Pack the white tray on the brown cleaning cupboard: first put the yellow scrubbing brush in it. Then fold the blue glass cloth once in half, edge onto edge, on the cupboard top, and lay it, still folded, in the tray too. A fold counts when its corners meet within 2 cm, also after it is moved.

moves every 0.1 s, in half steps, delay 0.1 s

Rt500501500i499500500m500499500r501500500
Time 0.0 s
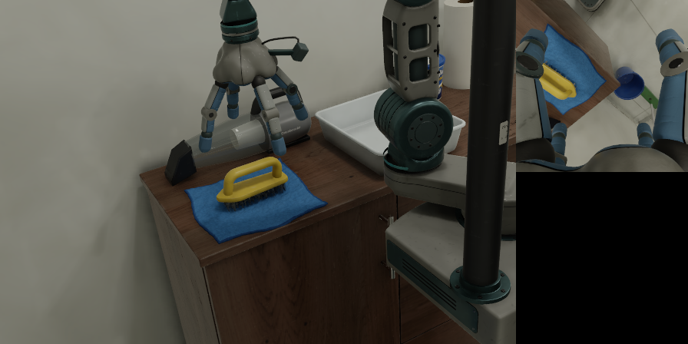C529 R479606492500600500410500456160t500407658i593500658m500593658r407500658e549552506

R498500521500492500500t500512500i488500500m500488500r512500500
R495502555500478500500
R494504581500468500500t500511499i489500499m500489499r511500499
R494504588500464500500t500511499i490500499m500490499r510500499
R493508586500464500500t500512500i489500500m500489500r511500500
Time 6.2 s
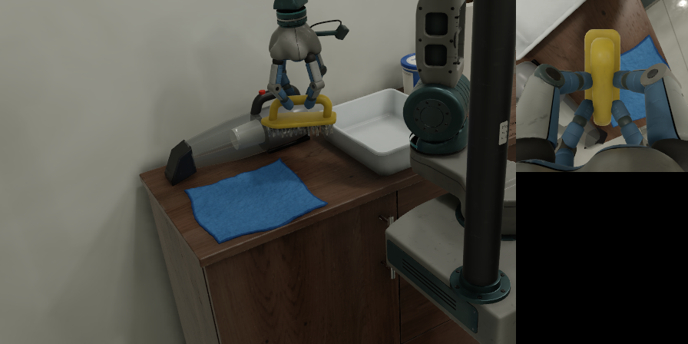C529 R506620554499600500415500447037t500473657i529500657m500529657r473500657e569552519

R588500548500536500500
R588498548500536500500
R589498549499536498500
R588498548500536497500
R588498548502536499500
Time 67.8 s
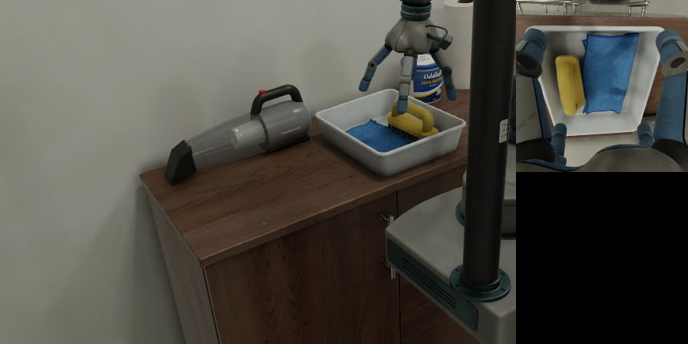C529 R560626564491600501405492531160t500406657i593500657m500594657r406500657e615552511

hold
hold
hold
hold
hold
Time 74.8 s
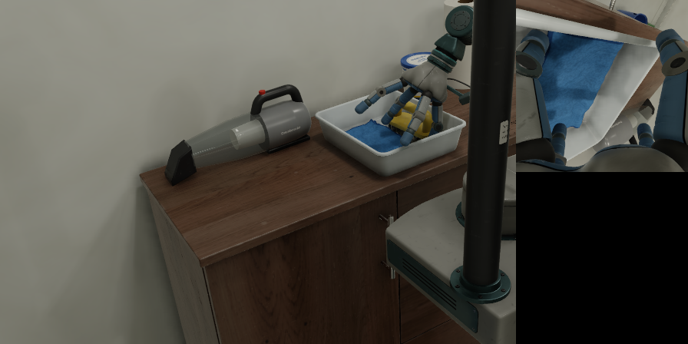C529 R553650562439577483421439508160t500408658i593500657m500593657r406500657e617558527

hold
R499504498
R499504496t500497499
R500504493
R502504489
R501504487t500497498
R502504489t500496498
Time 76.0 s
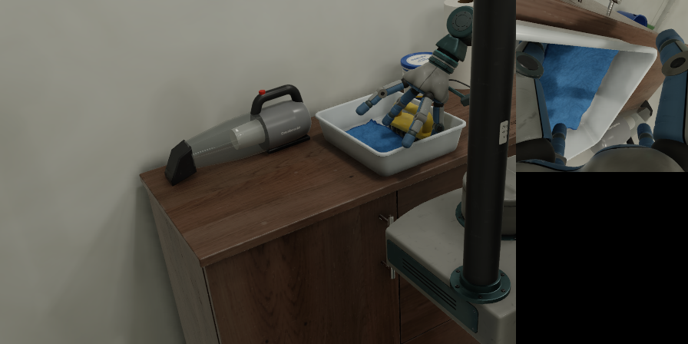C529 R553648560438577483421439507160t500404657i593500657m500593657r406500657e618557523

R500452500500502500500t500502501
R500454500501506487500
R501462502501512474500
R502466503504514468500
R506468505504514468500
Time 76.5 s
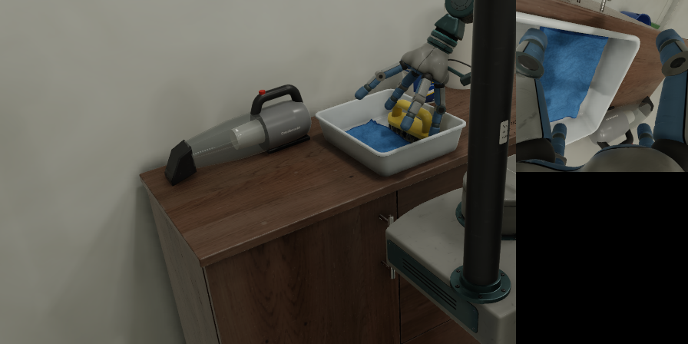C529 R554638560445582486417446511160t500406657i593500657m500593657r406500657e618554516

R509470506504514468500
R512472506504516465500
R512474506504516465500
R513474508504516465500
R517476510504514465500
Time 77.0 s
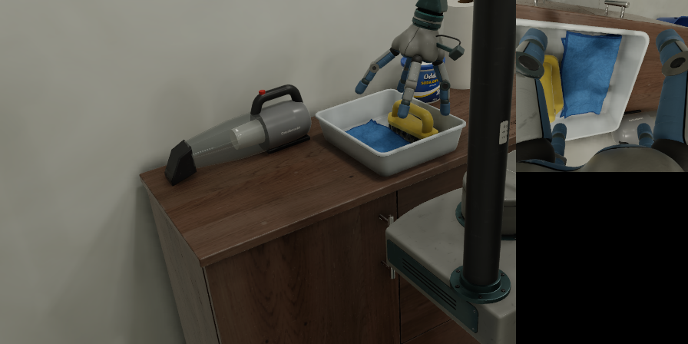C529 R557630562474597497406476524160t500406657i593500657m500593657r406500657e616552510

R516478508504514468500
R508486504503508480500
R503496500500502493500
hold
hold
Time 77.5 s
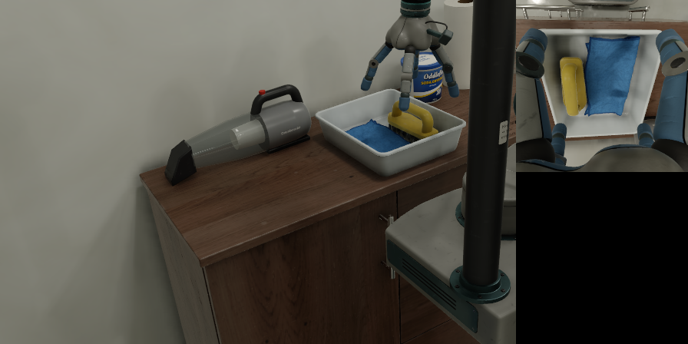C529 R561626563492600500405492531160t500406658i593500657m500593657r406500657e614552511

hold
hold
hold
hold
hold
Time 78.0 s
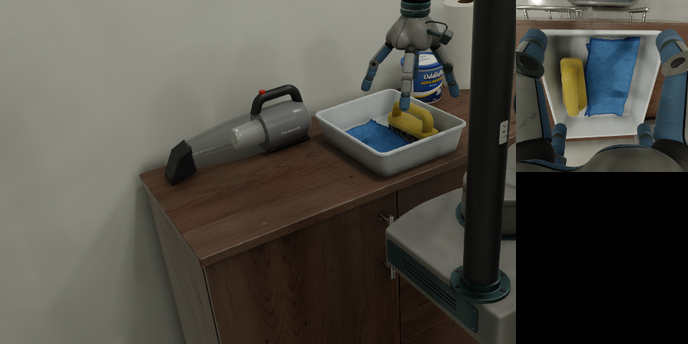C529 R561627563492600500405492531160t500406658i593500657m500593657r406500657e614552511

hold
hold
hold
hold
hold
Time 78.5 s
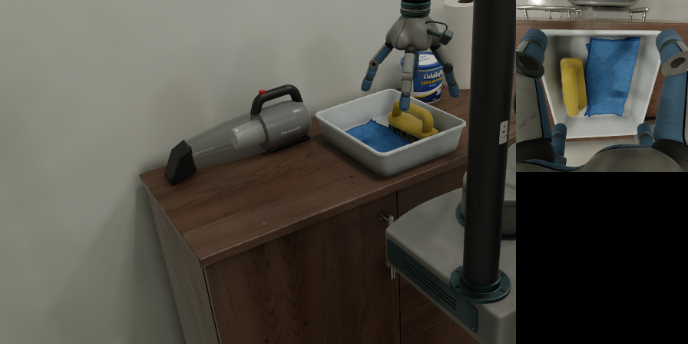C529 R561627563492600500405492531160t500406658i593500657m500593657r406500657e614552511

done
